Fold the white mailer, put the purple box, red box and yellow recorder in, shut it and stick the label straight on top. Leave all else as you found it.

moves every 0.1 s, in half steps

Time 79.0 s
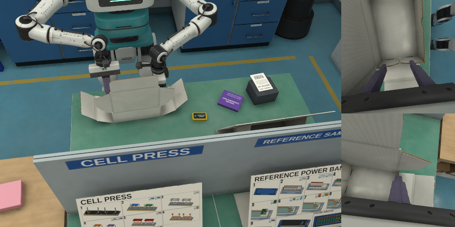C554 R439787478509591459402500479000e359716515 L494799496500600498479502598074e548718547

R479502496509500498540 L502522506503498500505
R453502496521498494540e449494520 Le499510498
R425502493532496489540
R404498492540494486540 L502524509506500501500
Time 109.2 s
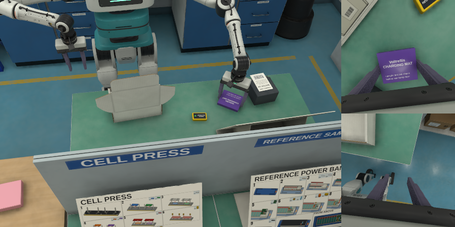C554 R396783523500600500402500481058e323706542 L586817504500600500410500544109e571724573

L500500500500500500460
L500500500500500500490
L500496500500500500490
L499476498500500500490
L499452498
L487442500501498502500
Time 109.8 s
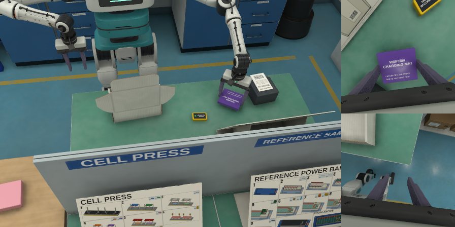C554 R396783523500600500402500481058e323706542 L586812504500600500410500544109e572722575

L468442502501494502500
L433450503503486503500e508472514
L401460505502482506500e503476507
L384468506503478507500e500482500
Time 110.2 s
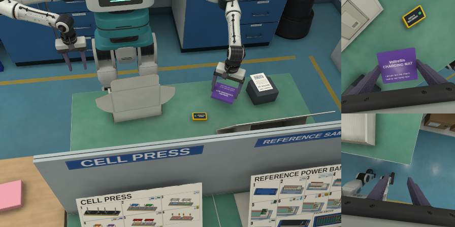C554 R396783523500600500402500481058e323706542 L576803504499600500407499537109e573717577

L379474505503476507500e497486497
L376476505502476509500e493488485
L376476502502476509500e491490482
L376478502502474509500e487488477
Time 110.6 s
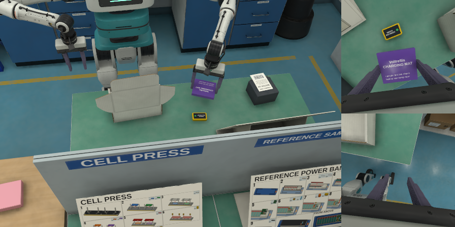C554 R396783523500600500402500481058e323706542 L547796505493600501402493517109e572714575

L376478502502474506500
L379478502501476504500
L379478499500478503500
L379480497500480500500e461484444
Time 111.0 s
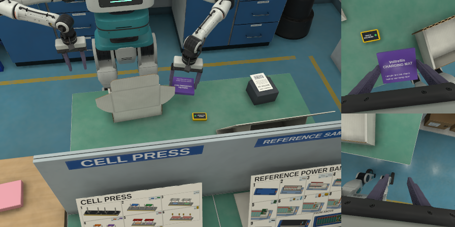C554 R396783523500600500402500481058e323706542 L520792506491600500400491499109e567711567

L380480494500482497500e450480438
L382482490500482497500e439482434
L382484484501484494500e427486431
L385484474501486494500e412486429
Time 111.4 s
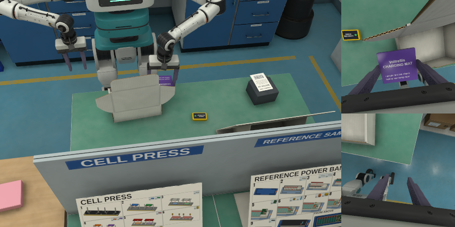C554 R396783523500600500402500481058e324706542 L494788503494600499401494486109e554707552

L387490468501488494500e399486432
L390496462501490494500
L402506461501492494500
L431520471
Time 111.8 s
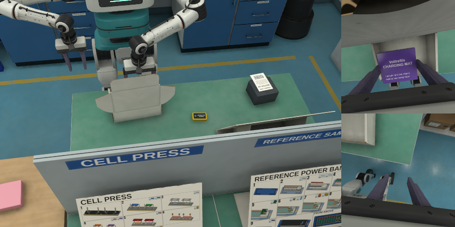C554 R396783523500600500402500481058e324706542 L471787495500600501402500478109e531707539

L462528482
L487520490498500501500
hold
hold
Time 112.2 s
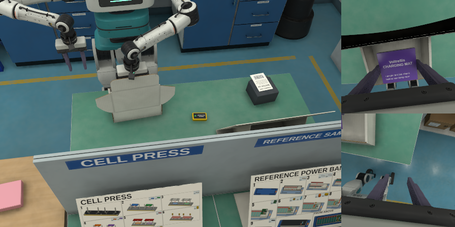C554 R396783523500600500402500481058e323706542 L465791493500600500403500477109e525710536

L500500500
L500502500
L500520500
L502540499
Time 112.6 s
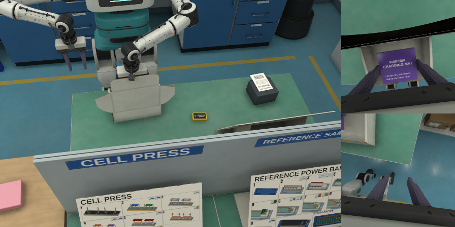C554 R396783523500600500402500481058e323706542 L465794493500600500403500477109e525711536

L502558499e491524495
L500566497
L499568498
L502566499
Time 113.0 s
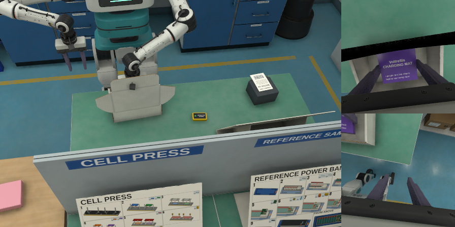C554 R396783523500600500402500481058e323706542 L465808492500600501403500477109e523717535

L502558499
L500546500
L500524500
L500506500
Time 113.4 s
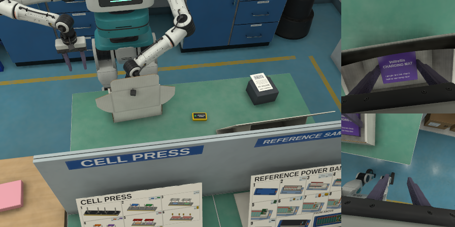C554 R396783523500600500402500481058e323706542 L466816492500600500403500477109e522724535

hold
hold
L500500500500500500515
hold
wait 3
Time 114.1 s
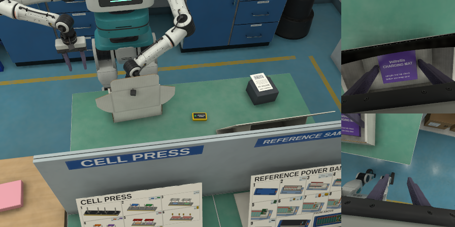C554 R396783523500600500402500481058e323706542 L466816492500600500403500477124e522724535

hold
L500496500
L500472500
L500444500e507464499
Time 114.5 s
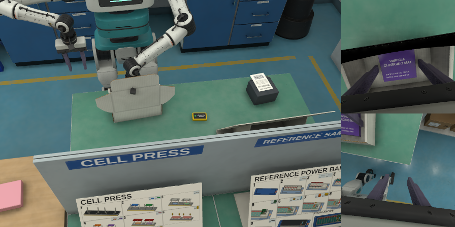C554 R396783523500600500402500481058e323706542 L465812492500600500403500477124e522722535

L501412502e512442503
L500392503
L503396503
L509416505
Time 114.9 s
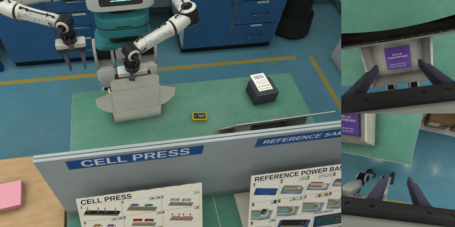C554 R396783523500600500402501481058e323706542 L466791493500600500403500477124e525710536

L540432512503506497500
L575442520506512498500
L600448525507516499500e577470538
L613454530507518499500e580474546
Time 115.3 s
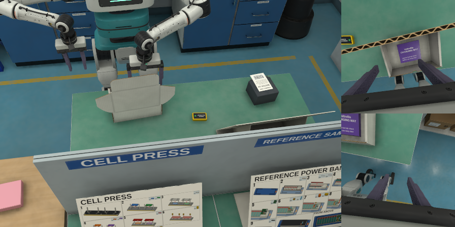C554 R396783523501600500402501481058e323706542 L483778497500600503401501487124e537703542

L619460533507520497500e581482553
L620464532507520497500e575488555
L622462531507520497500e565488556
L623464532510522497500e559490558
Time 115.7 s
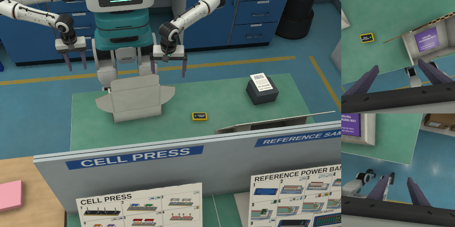C554 R396783523501600500402501481058e323706542 L509770504503600507400503502124e554700555

L622464533510524497500
L622464531509526495500
L622464531511526494500
L623462532512526496500
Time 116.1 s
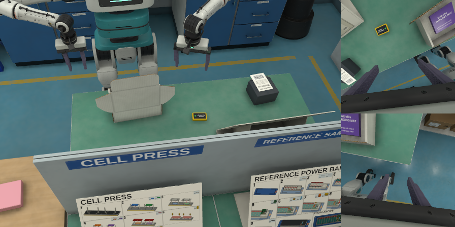C554 R396783523501600500402501481058e323706542 L535762512507599514402504522124e565700567

L623462532512526496500e528492547
L623464532509528495500e525490547
L622464531509528495500e520490541
L625462531511526494500e513484536
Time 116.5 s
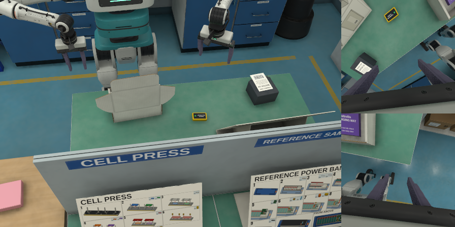C554 R396783523500600500402501481058e323706542 L562754519512598518409503542124e571698578

L625462531511524494500e506474533
L625462531509524495500e505478529
L622462531507524497500e506488523
L623464532506522495500e505492516
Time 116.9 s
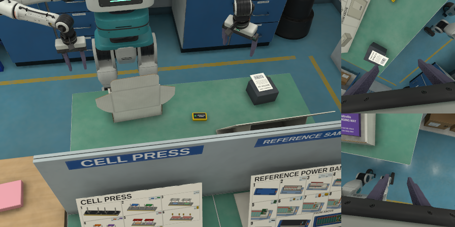C554 R396783523500600500402501481058e323706542 L588746526517596522418501557124e573694584

L625464531508520494500e500494510
L625464531508518494500e496492498
L621472529506518495500e494492492
L614480527505516493500
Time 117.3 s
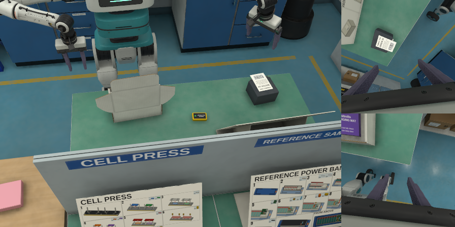C554 R396783523500600500402500481058e323706542 L614739533521595524427499568124e572693585

L587498520503510495500
L556514512502506496500
L528514503
hold
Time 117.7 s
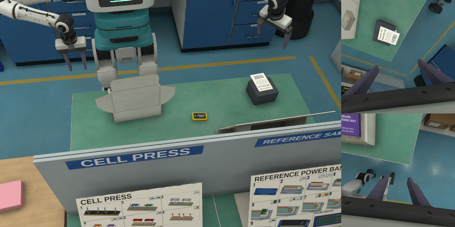C554 R396783523500600500402500481058e323706542 L624741535523594524430499571124e572694582

hold
hold
hold
L500500500 B500500499
B503500493
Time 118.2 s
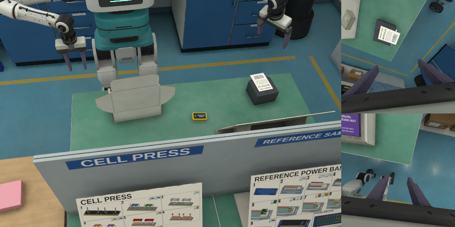C554 R396783523500600500402500481058e323706542 L624741535524594524430500571124e572694583

B508500481
L499500496 B514500467
R497502497500502500500 L498500494502500499500 B520499454
L498500494 B524499444
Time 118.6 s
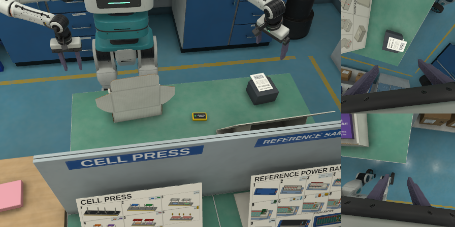C554 R389783523500600500400500490058e318706548 L617741513526594521436500577124e569694565

B527498436
B530498430
R498500501 L497500500 B531498426
B531498426
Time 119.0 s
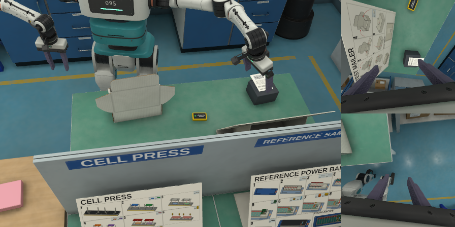C554 R372783523500600500401500511058e309706562 L594741466530594516454500589124e558694527

B530498429
B528498434
B524498441
B520499451
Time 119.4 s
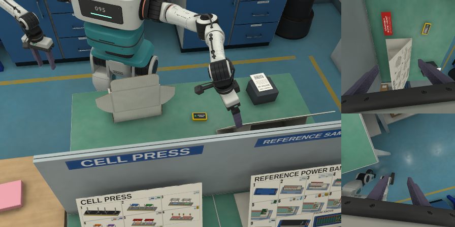C554 R357783526500600500405500531058e302706578 L562741426533594510472500596124e539694493

L503498503 B515500463
R503500500 B510500476
L504500502
R502498499 L505500503
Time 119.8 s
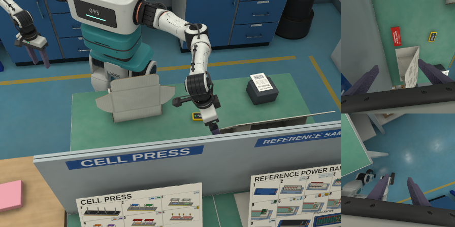C554 R351783529500600500408501539058e301706584 L548741412534594507480500598124e530694481

hold
hold
hold
L497522500500500500461
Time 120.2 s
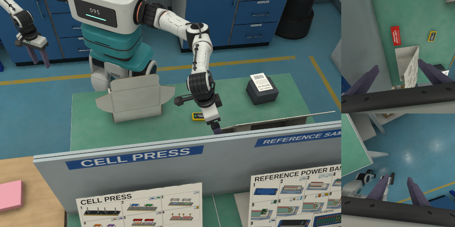C554 R351783528500600500408500538058e301706584 L549741413534594507480500598124e531694482

L498550501
L497580503496502498500
L493598501490504498500
L491610502490504498500
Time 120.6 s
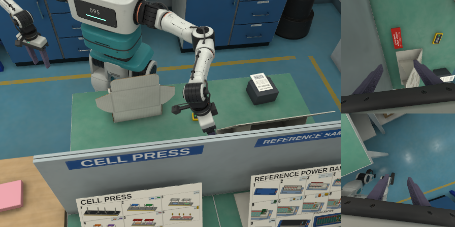C554 R351783528500600500408500538058e301706584 L548756413536593503481504598086e538701485

L492614499492502499500e524534511
L492614496498500501500e503526497
L491614495505500503500
L492612493508500504500
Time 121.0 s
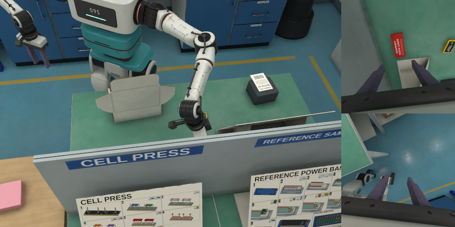C554 R351783528500600500408500538058e301706584 L546782413536593502482505598085e539708484

L493604495508500504500
L496582498505500503500
L499556498
L499528498
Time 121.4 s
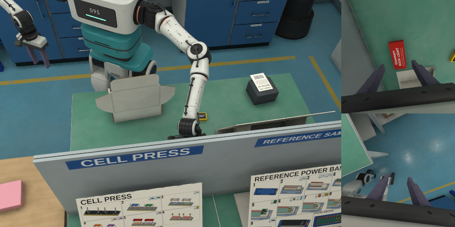C554 R351783528500600500408500538058e301706584 L546799412534594507481500598085e534715479

hold
L500500500
hold
hold
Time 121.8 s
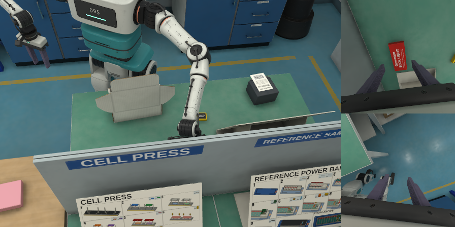C554 R351783528500600500408500538058e301706584 L545801412534594506482500598085e534716479

hold
hold
L501498502
hold
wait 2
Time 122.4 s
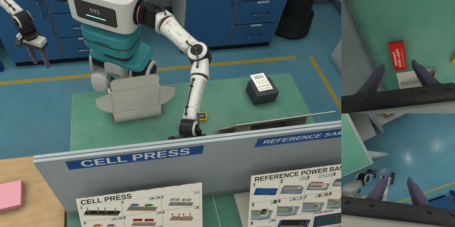C554 R351783528500600500408500538058e301706584 L546801412534594506482500598085e534716479

L508512504500498500500
L516528507500496500500
L515546509
L505556503e488518492
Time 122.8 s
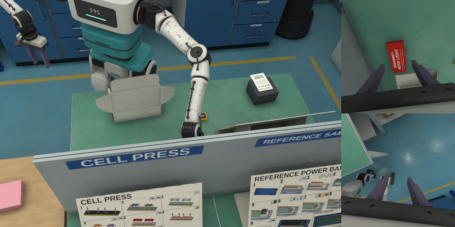C554 R351783528500600500408500538058e301706584 L548808414534594507480500598085e535718479

L500556500e483520488
L499548498e483520488
L500528500
L500508500500500500500
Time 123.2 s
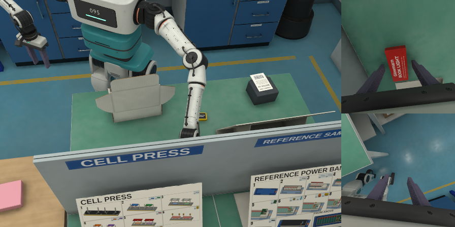C554 R351783528500600500408500538058e301706584 L548816414534594507480500598085e531722477

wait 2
L500500500500500500460
L500500500500500500460
L500500500500500500460
hold
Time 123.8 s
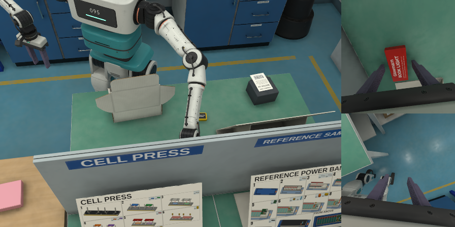C554 R351783528500600500408500538058e301706584 L548816414534594507480500598075e531722477

hold
L500500500500500500460
L500500500500500500490
L500500500500500500490
L500496500500500500490
L500474500
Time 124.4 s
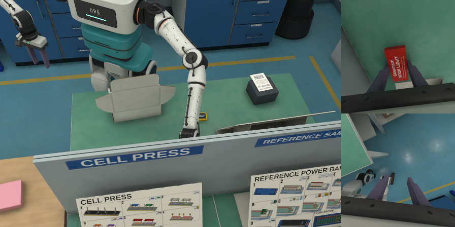C554 R351783528500600500408500538058e301706584 L548816414534594507480500598054e531722477

L498450501
L490432510500498503500
L482420522501498504500
L469412538501496507500
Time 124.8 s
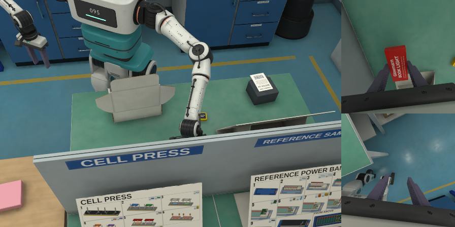C554 R351783528500600500408500538058e301706584 L546802416532594507479500598054e537716482

L457406552500494510500
L452404559499492511500
L450406563500492513500e543482550
L449408564501492514500
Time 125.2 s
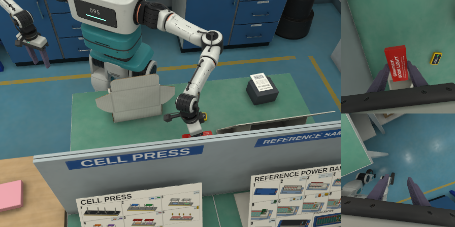C554 R351783528500600500408500538058e301706584 L536782428524597506475501597054e549711493

L447408565501492514500
L447410565500492513500
L449410564500492513500
L449416564500492513500
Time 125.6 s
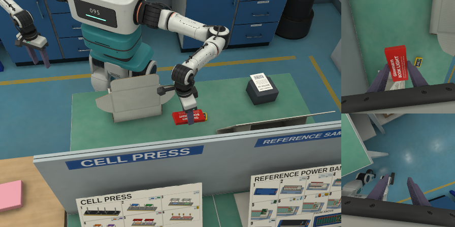C554 R351783528500600500408500538058e301706584 L525762441514599505469500595054e554711501

L452422562502492512500
L459436554502496509500e503480510
L467454542502498506500e502466512
L473464534e500466510
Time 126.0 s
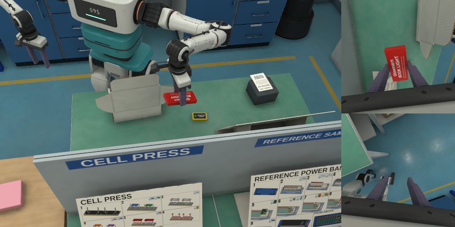C554 R351783528500600500408500538058e301706584 L516748453508600504466499594054e556708504

L475466533503498503500e500472510
L472464535501498504500e500472510
L459456554e498460514
L441446573e494452512
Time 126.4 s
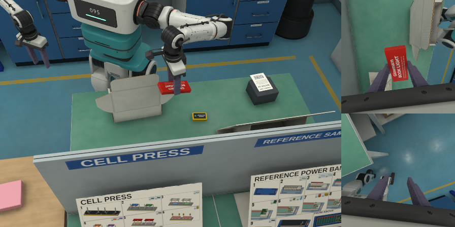C554 R352783528500600500408500538058e301706584 L509740462506600505465498594054e556701506

L431448586502500499500
L430458592503500497500
L430476595503502495500e477460488
L426492593504504492500e467462472
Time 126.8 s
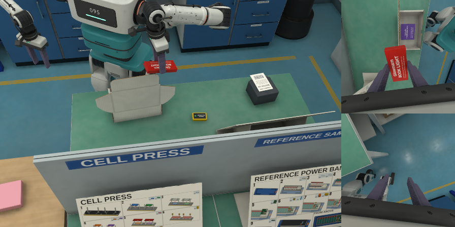C554 R351783528500600500408500538058e301706584 L496732478509600504465499594054e552691506

L424516587504506489500e453462458
L422540578506508488500e444454455
L429570562507508489500e431450458
L439590542507508489500e425456455
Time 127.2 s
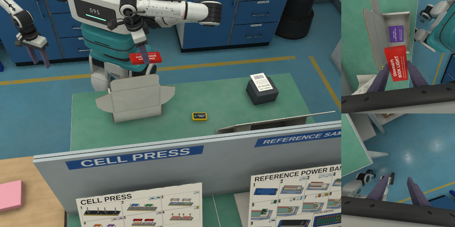C554 R351783528500600500408500538058e301706584 L479740497520598506470501595054e540680498

L449604526505508491500e419472447
L456612512504508492500e412488442
L463616502502506493500e410504439
L468618495502506493500e409520437
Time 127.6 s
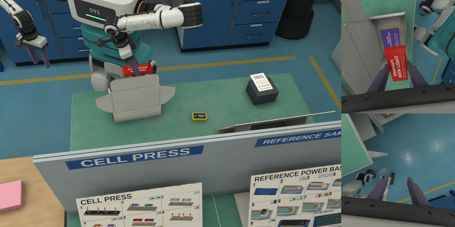C554 R351783528500600500408500538058e301706584 L470763501529595507475500597054e521675485

L473618491502506496500e412534442
L477612490502504496500
L484590493e451554458
L491564495500502500500e477558468
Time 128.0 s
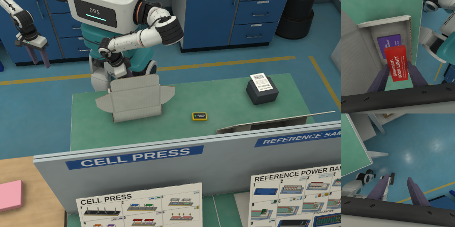C554 R351783528500600500408500538058e301706584 L465786499534594508477500597054e504684474

L496534498
hold
hold
hold
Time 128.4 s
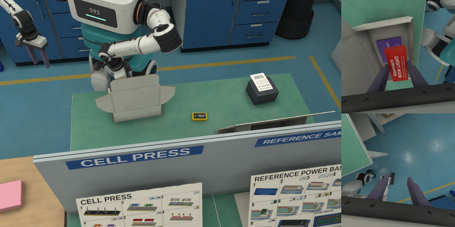C554 R351783528500600500408500538058e301706584 L465790499534594507478500598054e503689472

L499524496e500522490
L498552491e497554480
L500570490500498500500e497570477
L498574488e502574480
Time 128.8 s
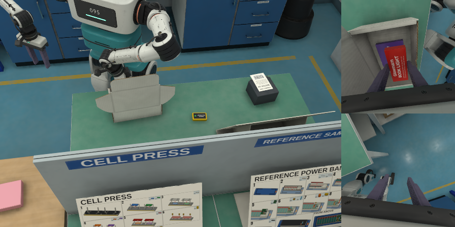C554 R351783528500600500408500538058e301706584 L465800497534594508477500597054e502698468

L499568493e499562486
L499554496e498552491
L499530498
L500510500
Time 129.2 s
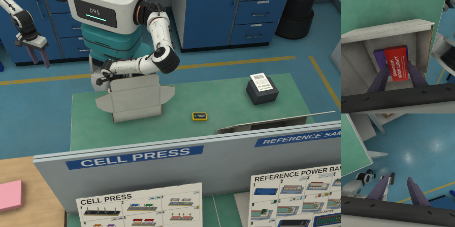C554 R351783528500600500408500538058e301706584 L465811496534594508477500597054e502710466

hold
hold
L500500500500498500515
hold
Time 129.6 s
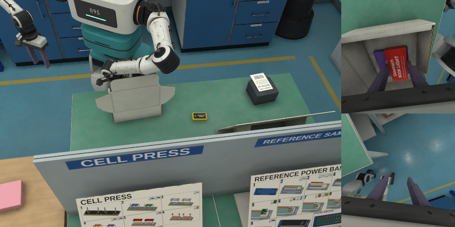C554 R351783528500600500408500538058e301706584 L465812496534594508477500597054e502710466

hold
hold
hold
hold
L498488501
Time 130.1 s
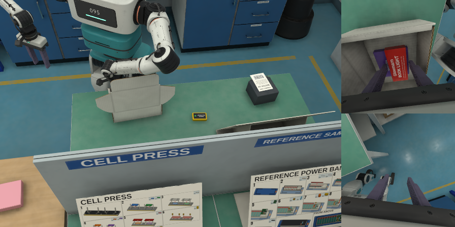C554 R351783528500600500408500538058e301706584 L465811496534594508476500597069e502710466

L498468501
L498440504
L499414506
L492404509
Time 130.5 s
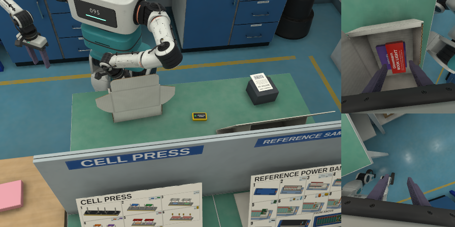C554 R351783528500600500408500538058e301706584 L464799497533594508476500597069e505703468

L481404518e497444512
L473420521e482448509
L472444523
L478470518
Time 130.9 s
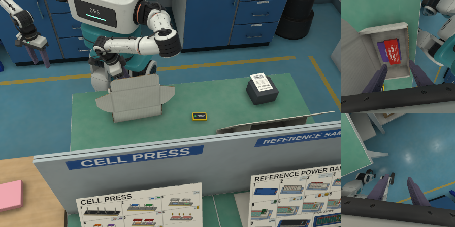C554 R351783528500600500408500538058e301706584 L459782501533594507477501597069e503693470

L491488508
hold
hold
B499500501
